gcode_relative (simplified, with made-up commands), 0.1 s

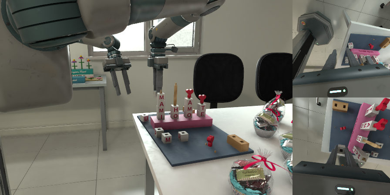R 552 161 922, 0 0 -100, -25 -97 0, 28. L 427 262 920, 0 -50 -86, 100 -1 0, 41. Base. Camera 20 -628 1151, 49 83 -26, 86 -51 0

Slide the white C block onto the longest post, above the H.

T1 G91 G1 X2.7 Y-15.5 Z19.0 A0.0 B0.1 C-0.7 S1.2
